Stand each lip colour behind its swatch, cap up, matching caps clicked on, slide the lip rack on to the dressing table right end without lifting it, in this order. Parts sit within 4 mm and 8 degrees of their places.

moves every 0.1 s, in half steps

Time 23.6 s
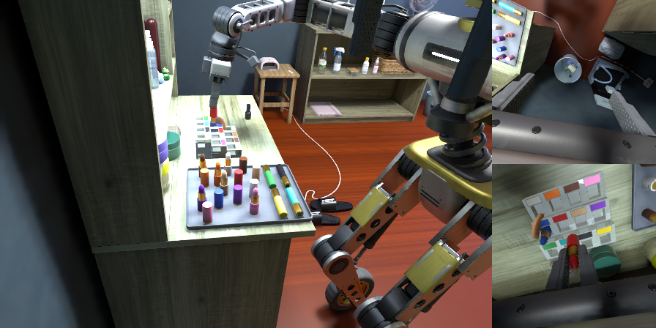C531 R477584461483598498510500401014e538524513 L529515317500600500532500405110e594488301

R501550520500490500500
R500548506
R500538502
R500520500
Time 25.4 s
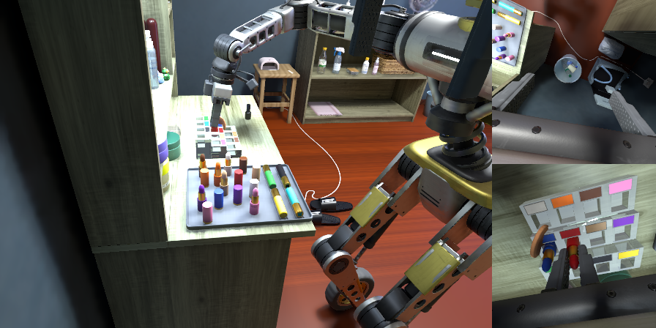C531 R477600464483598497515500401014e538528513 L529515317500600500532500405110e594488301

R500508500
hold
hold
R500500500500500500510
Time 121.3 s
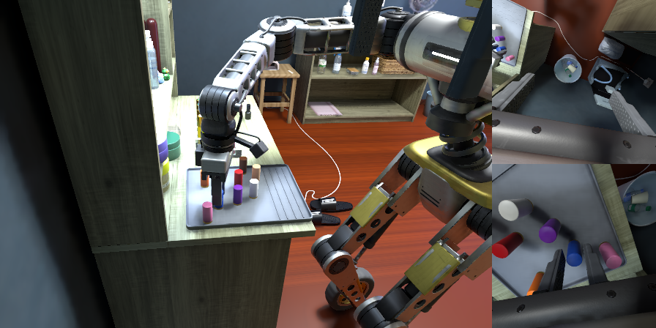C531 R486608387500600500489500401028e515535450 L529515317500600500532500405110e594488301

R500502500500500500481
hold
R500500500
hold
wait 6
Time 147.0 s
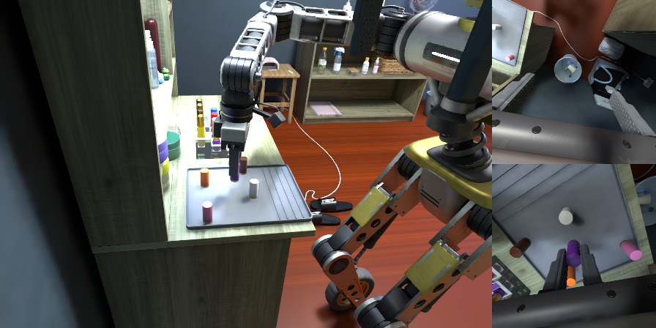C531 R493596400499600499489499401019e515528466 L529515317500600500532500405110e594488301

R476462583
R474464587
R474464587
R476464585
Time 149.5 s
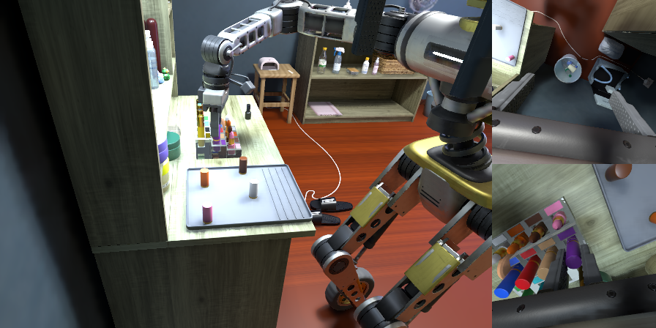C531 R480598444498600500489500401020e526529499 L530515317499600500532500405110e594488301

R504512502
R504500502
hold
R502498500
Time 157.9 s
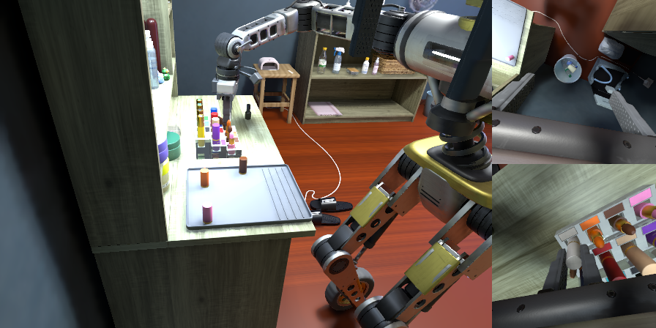C531 R487601474500600500489500401019e543530517 L529516317500600500532500405110e594488300

R502500500
hold
hold
R500500500500500500510
R500500500500500500509
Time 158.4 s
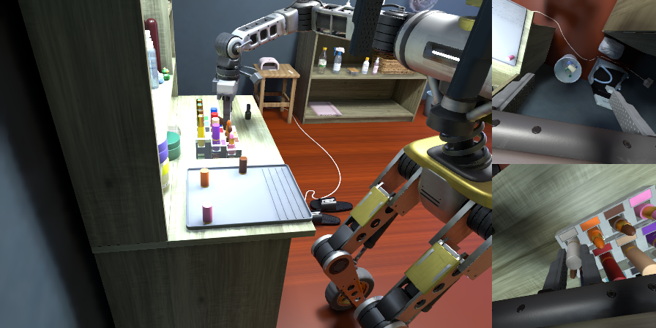C531 R487601474500600500489500401023e543530517 L529515317500600500532500405110e594488301

hold
hold
R500494500
R500474500
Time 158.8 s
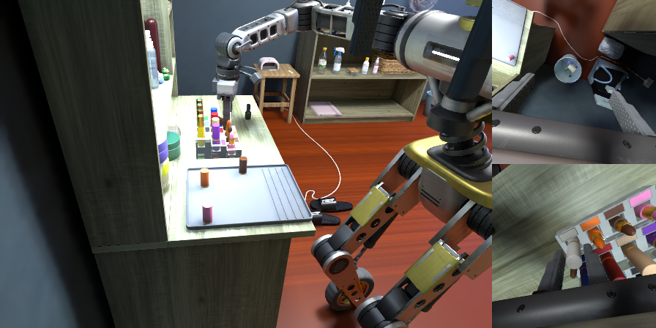C531 R487601474500600500489500401028e543530517 L529515317500600500532500405110e594488301

R500448500
R498426492
R497418480
R492438448
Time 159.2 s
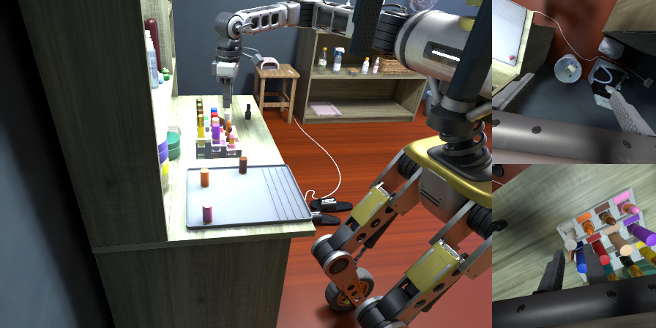C531 R487586473500600500489500401028e543527518 L529515317500600500532500405110e594488301

R486468415
R483490399e443478441
R483498393e441484433
R483500395e445490429
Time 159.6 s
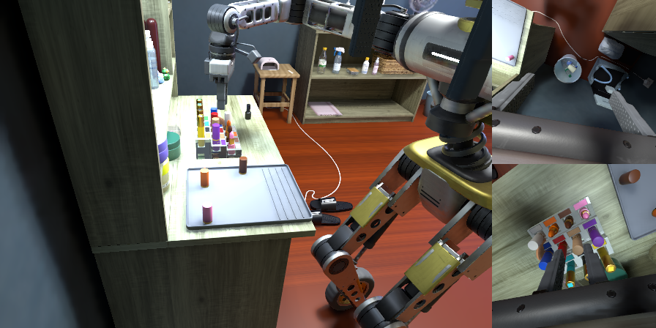C531 R484582455500600500489500401028e531523506 L529516317500600500532500405110e594488301

R485502395e449494426
R483500395e454496420
R483500393e456494410
R483500395
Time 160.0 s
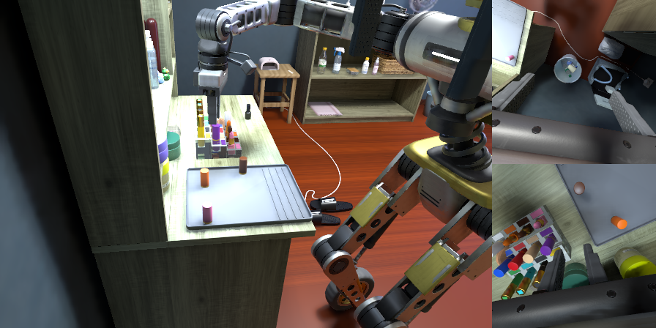C531 R480582428500600500489500401028e521522487 L529515317500600500532500405110e594488301

R485504397
R486520409
R487538425
R492556458
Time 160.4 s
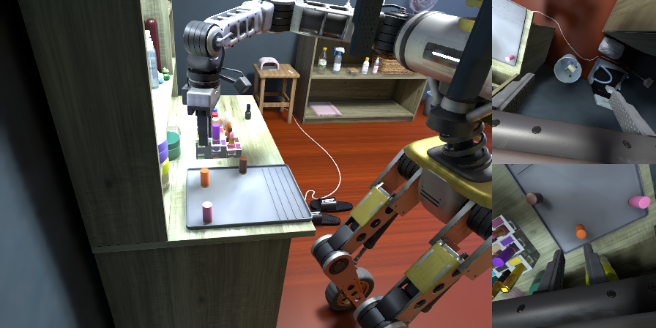C531 R477586408500600500489500401028e516524468 L529515317500600500532500405110e594488301

R497564486
R498556500
R500542502
R500522500
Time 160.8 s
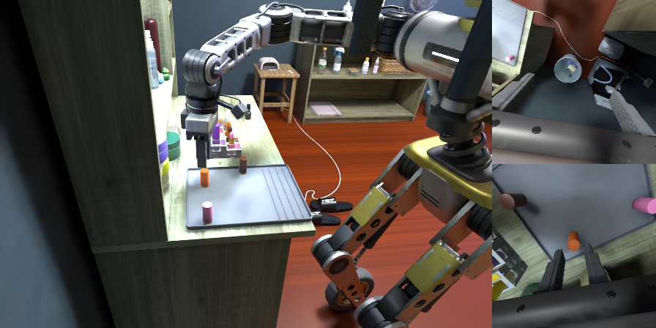C531 R476598406500600500489500401028e515530466 L529515317500600500532500405110e594488301

R500506500
hold
hold
R500520500
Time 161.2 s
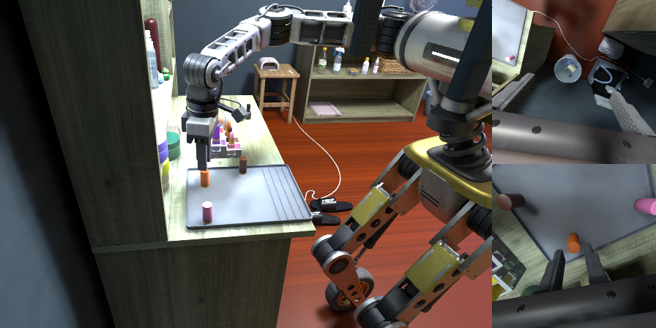C531 R476599406500600500489500401028e515531466 L529515317500600500532500405110e594488301

R500538500
R500542500
R500532500
R502520500
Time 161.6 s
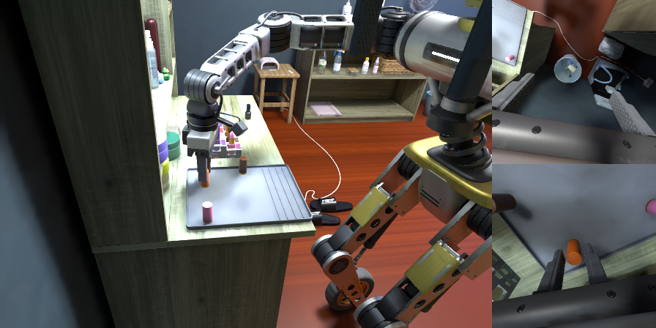C531 R476607406500600500489500401028e515535465 L529515317500600500532500405110e594488301

R500508500
hold
hold
R500500500500500500481
hold
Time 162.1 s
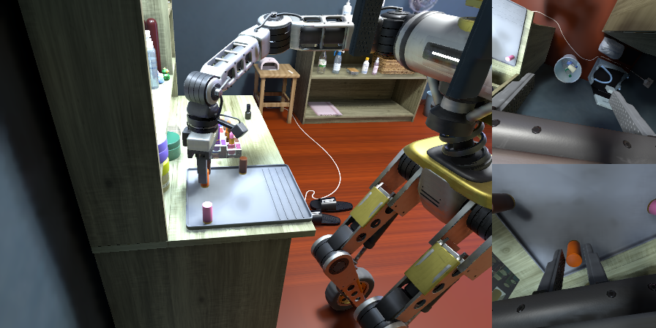C531 R476608406500600500489500401022e515535465 L529515317500600500532500405110e594488301

hold
hold
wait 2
R502474504
R503448514500498500500
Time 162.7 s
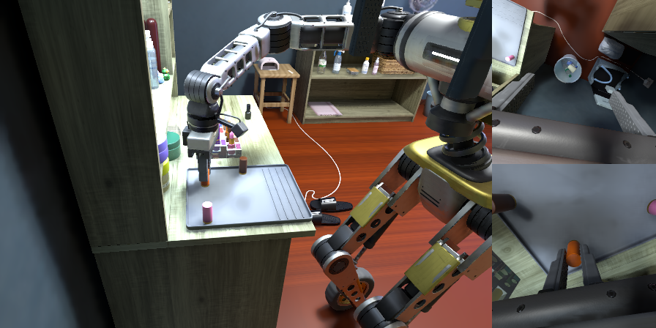C531 R476606407500600500489500401019e515534465 L529515317500600500532500405110e594488301

R506434538500496500500
R513432563500492498500e511456565
R516432577500490498500e518460577
R518436585500490500500e526468583
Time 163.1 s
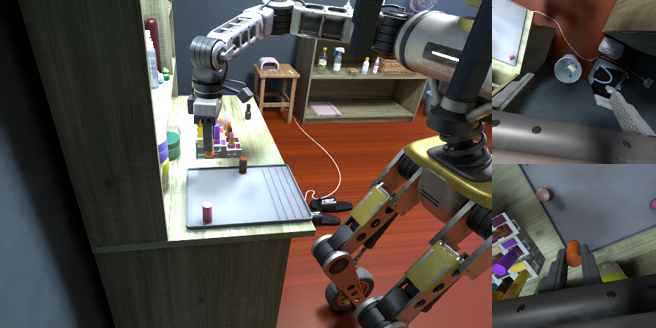C531 R479591419500600500494500400019e518525479 L529515317500600500532500405110e594488301

R518438587500488500500
R518438587502488498500
R516438587502490498500
R516438587500490500500
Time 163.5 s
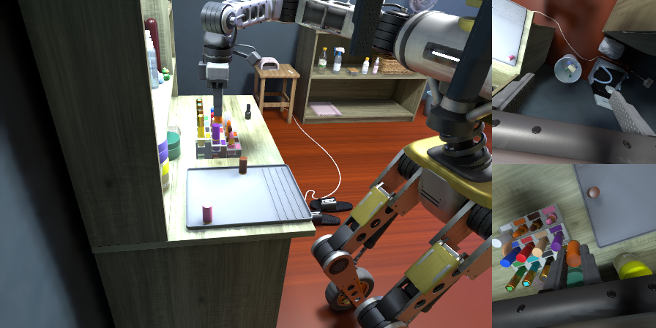C531 R482579436500600500502500400019e525521496 L529515317500600500532500405110e594488301

R518438587500488500500
R518440587502488500500
R516448587502490498500
R516464583500490498500
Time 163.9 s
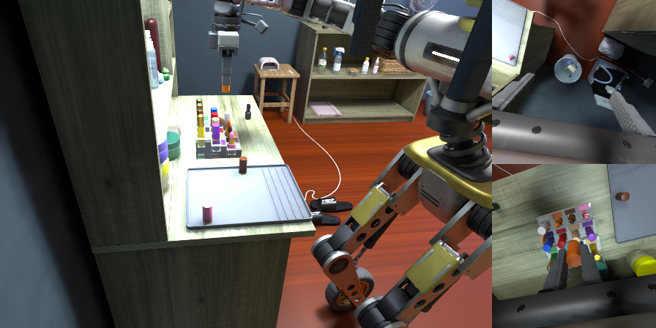C531 R486564457500600500511500401019e535519510 L529515317500600500532500405110e594488301

R511506557500492500500
R505550524
R500572506
R500574502
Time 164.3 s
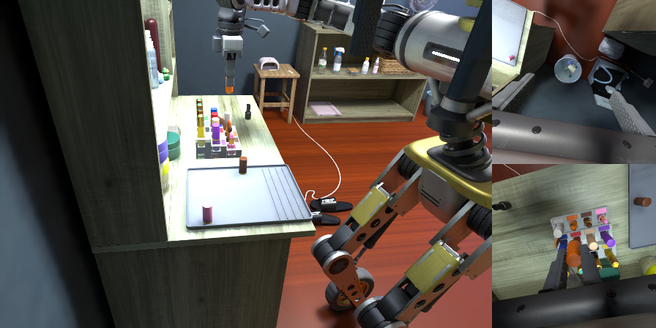C531 R488572465500600500515500401019e540523515 L529515317500600500532500405110e594488301

R500572500
R500570500e502510502
R500558500
R500540498
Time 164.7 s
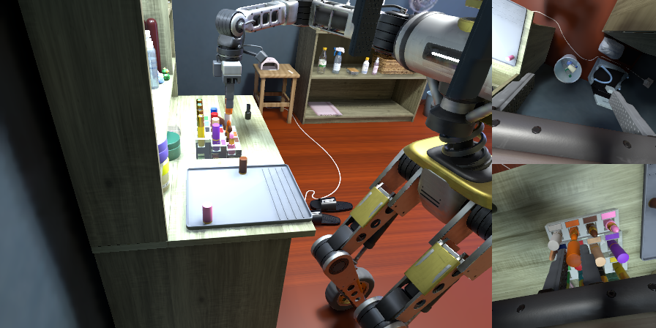C531 R488586465500600500515500401019e540526515 L529515317500600500532500405110e594488301

R500522500
hold
hold
hold
R500510500
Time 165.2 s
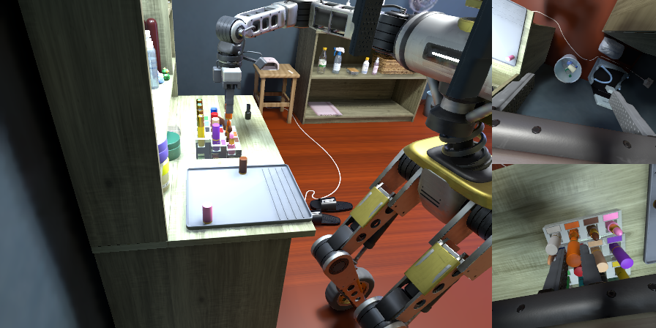C531 R488589465500600500515500401019e540527515 L529515317500600500532500405110e594488301

R502522500
R502530500
R500532500
R498532500
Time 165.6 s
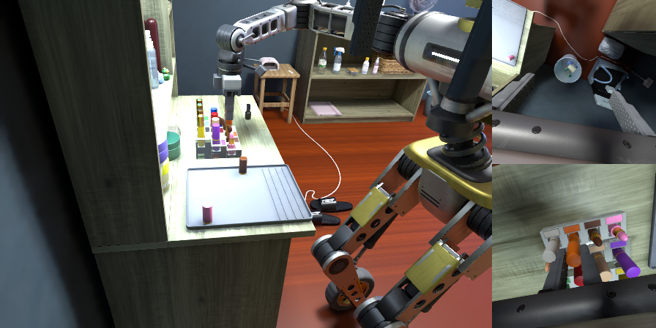C531 R488595465500600500515500401019e540528515 L529515317500600500532500405110e594488301

R500532500
R500536500
R500536500
R504534502
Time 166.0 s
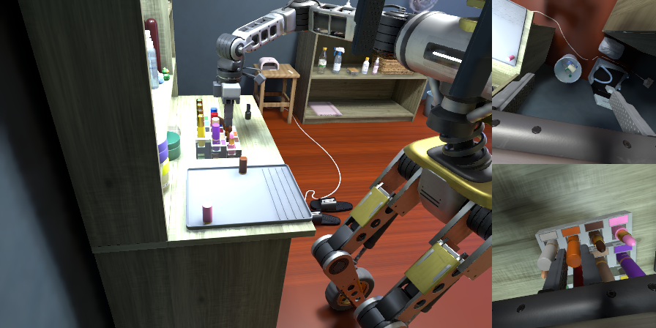C531 R488600465498600500515500401020e539530514 L530515316499600500532500405110e594488301

R504528502
R504512502
R504500502
R504500502
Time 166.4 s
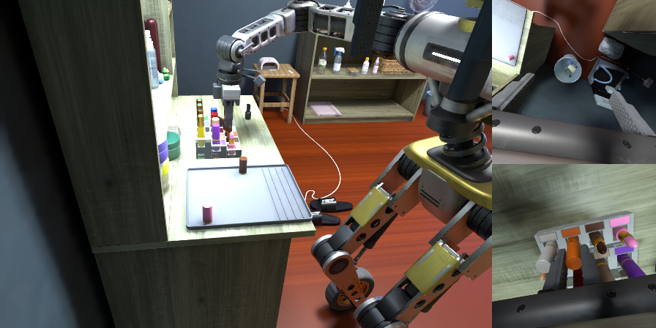C531 R488601465499600500515500401019e539530514 L529516317500600500532500405110e594488301

hold
R502500500
hold
R502504500
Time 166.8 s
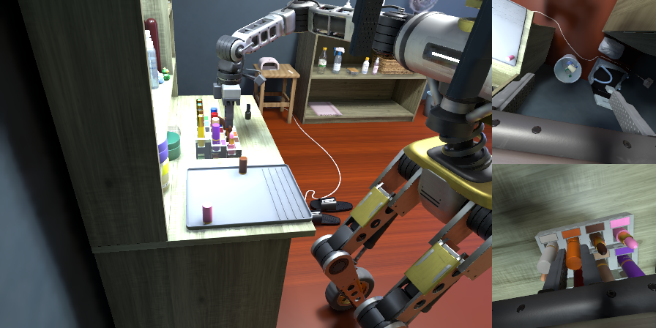C531 R488601465500600500515500401019e539530514 L529515317500600500532500405110e594488301

R500518500
R500534500
R502536502
R504530504
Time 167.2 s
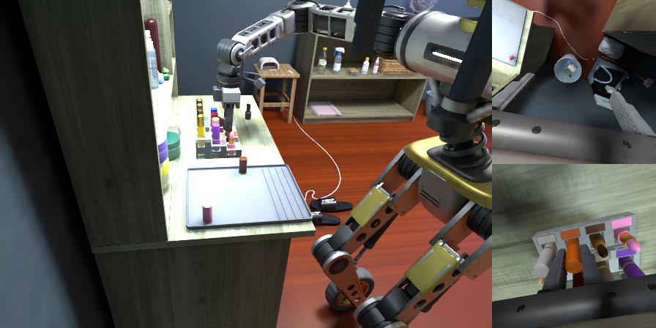C531 R488603465499600500515500401020e539531514 L530515317499600500532500405110e594488301

R504504502
R504486502
R502484502
hold
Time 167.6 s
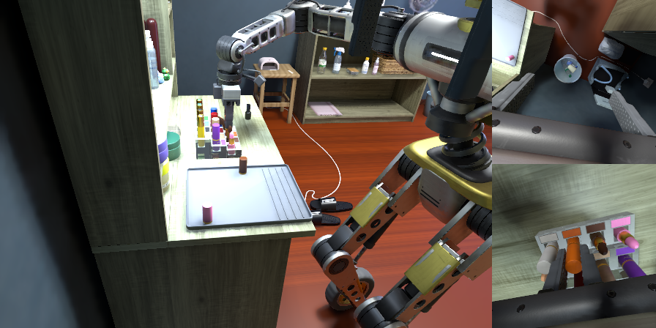C531 R488601465499600500515500401019e539530514 L529515317500600500532500405110e594488301

hold
hold
R502498500500500498510
R502498500500500498509
hold
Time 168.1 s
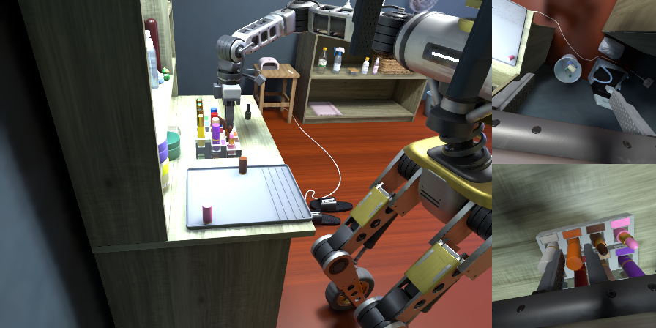C531 R488601465500600500515500401029e539530514 L529515317500600500532500405110e594488301

hold
R500488498
R500464498
R500440494e504480502
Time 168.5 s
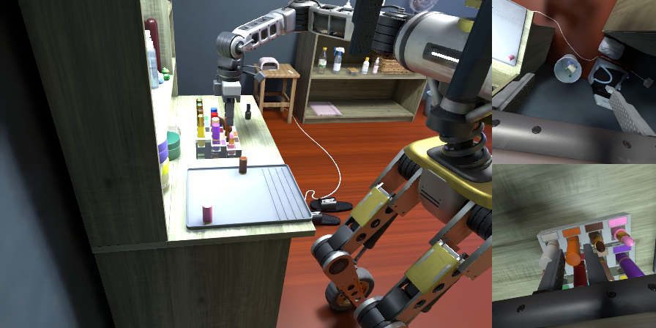C531 R488597465500600500515500401028e539529515 L529515317500600500532500405110e594488301

R503422488e502472500
R510436464
R517474429
R522504405
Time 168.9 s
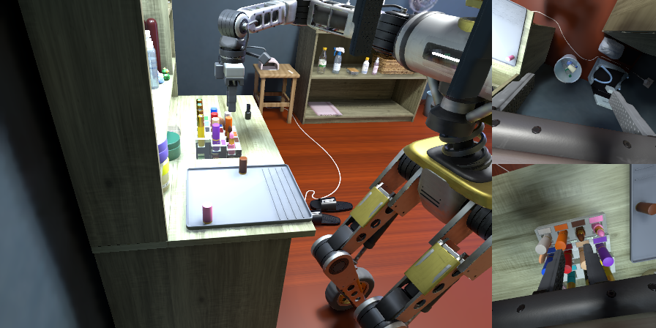C531 R490585457500600500515500401028e537525512 L529515317500600500532500405110e594488301

R525518401
R525520401
R525520401
R522526407e459502436
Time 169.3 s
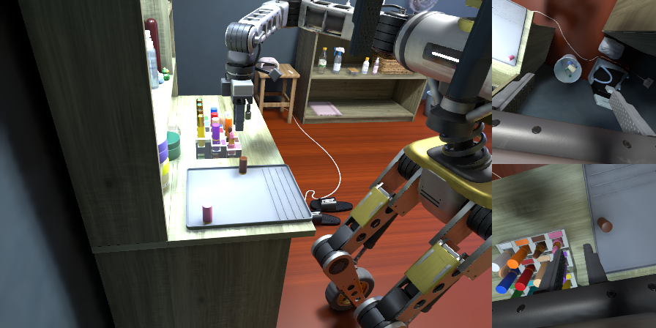C531 R495588437500600500515500401028e527525499 L529515317500600500532500405110e594488301

R520536421e467504442
R515542445
R507540472
R502528492
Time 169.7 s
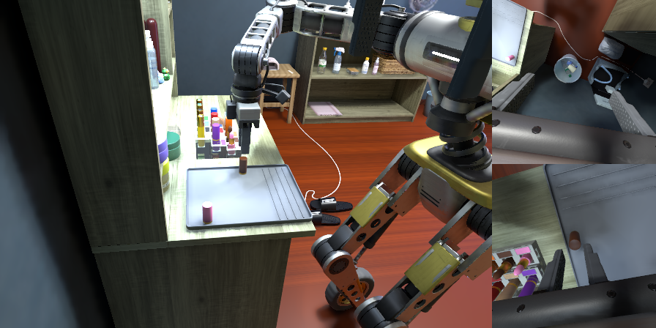C531 R499596422500600500515500401028e521527489 L529515317500600500532500405110e594488301

hold
hold
hold
R500520500
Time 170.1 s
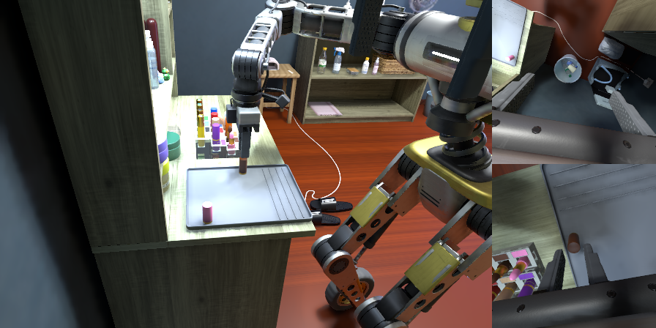C531 R499599422500600500515500401028e521528489 L529515317500600500532500405110e594488301

R500540500
R500542502
R500532500
R500518500
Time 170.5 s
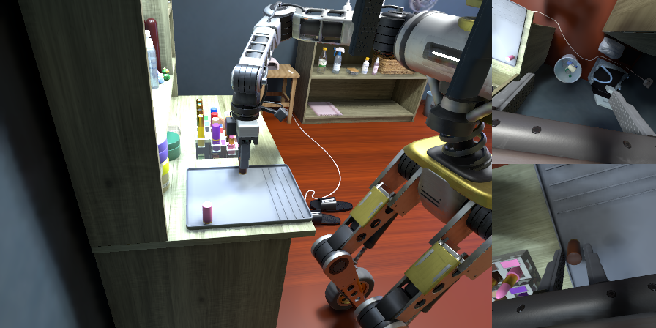C531 R499607422500600500515500401028e520531488 L529515317500600500532500405110e594488301

R500508500
hold
R500502500
R500500500500500500481
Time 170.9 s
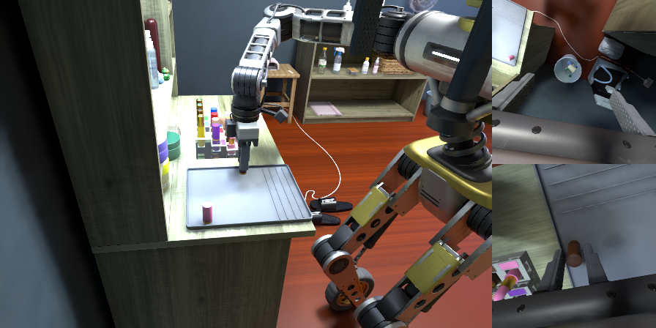C531 R499608422500600500515500401024e520532488 L529515317500600500532500405110e594488301

hold
hold
hold
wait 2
R498474502
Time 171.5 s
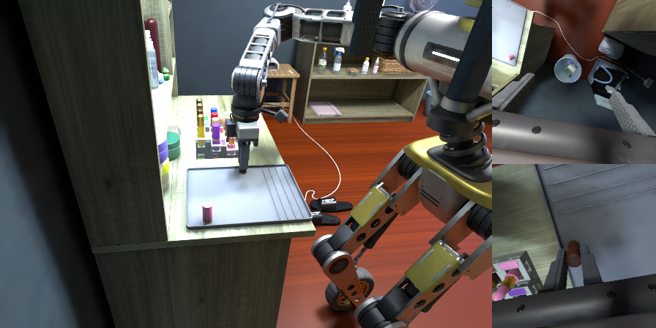C531 R499608422500600500515500401019e520532488 L529515317500600500532500405110e594488301

R498448508
R493432528
R486424551
R481426571
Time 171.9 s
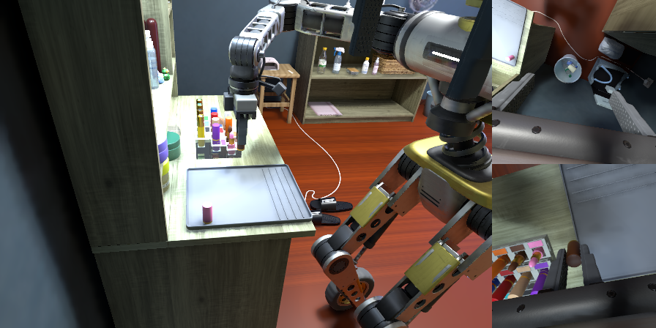C531 R497592430500600499515499401019e524527494 L529515317500600500532500405110e594488301

R478434579e536474554
R476438583
R476440583
R478460579
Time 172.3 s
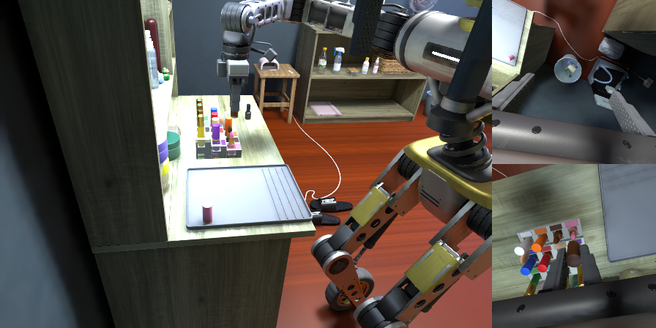C531 R492578448500600499515499401019e532522507 L529515317500600500532500405110e594488301

R481488569
R486526541
R495554514
R498556502
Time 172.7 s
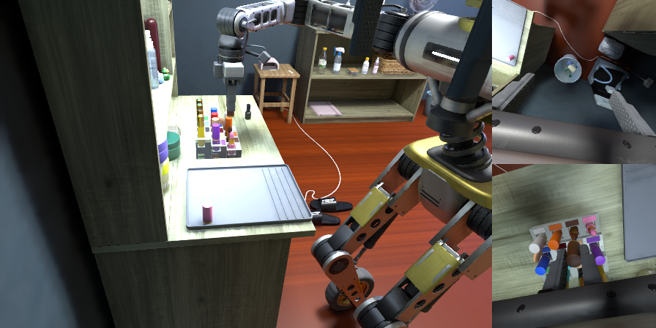C531 R489585456500600500515500401019e536525511 L529515317500600500532500405110e594488301

R500542500
R500522498
R500508500
hold
R500500500
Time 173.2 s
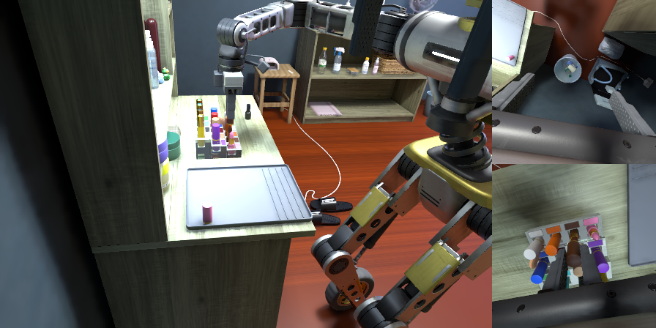C531 R489589456500600500515500401019e536527511 L529515317500600500532500405110e594488301

hold
R500510498
R500522498
R500530500
R500532502
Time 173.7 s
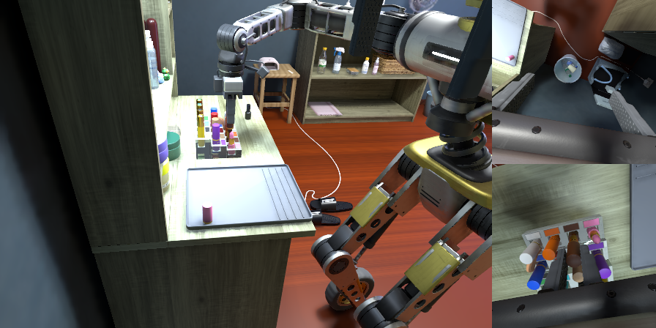C531 R489593456500600500515500401019e535528510 L529515317500600500532500405110e594488301

R500532500e496504496
R502534500e496502496
R500542500
R500550500
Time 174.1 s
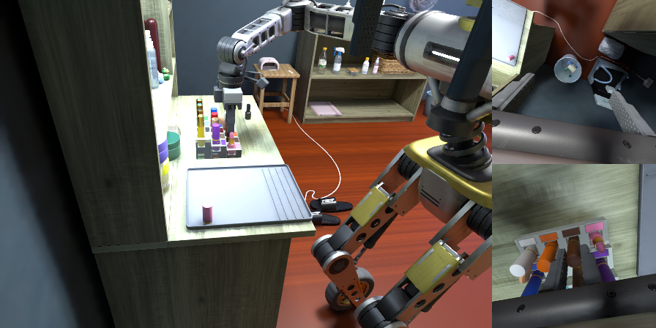C531 R489600456500600500515500401020e534529510 L530515317499600500532500405110e594488301

R502546502
R502536502
R504510502
R504488502
